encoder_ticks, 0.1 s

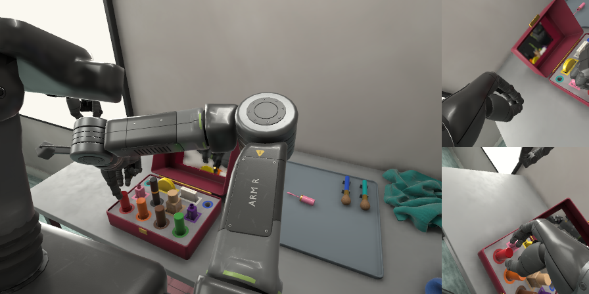R joints 124 -1 -91 109 73 -81 91, 391 151 118, 0 0 -100, 92 40 0, 32, tips 15 23 125, 24 70 125, 6 70 125, -10 40 64, -21 39 58. L joints 121 71 -75 110 97 -82 16, 484 298 222, 0 0 -100, -90 45 0, 0, tips 16 -41 124, 24 -50 125, 6 -50 125, -10 -42 60, -21 -41 54. Torso joints 145. Base. Camera -7 -254 559, 80 29 -53, 34 -94 0
3464,2034,1015,3288,2877,1129,3083,32,15,23,125,24,70,125,6,70,125,-10,40,64,-21,39,58,3425,2856,1193,3298,3156,1116,2227,0,16,-41,124,24,-50,125,6,-50,125,-10,-42,60,-21,-41,54,145,0,0,2048

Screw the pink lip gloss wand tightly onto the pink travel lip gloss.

3464,2034,1015,3289,2876,1129,3084,38,15,15,126,23,81,127,6,62,121,-10,40,64,-21,39,58,3425,2856,1193,3298,3156,1116,2227,0,16,-44,123,23,-48,125,6,-48,124,-10,-42,60,-21,-41,54,145,0,0,2048
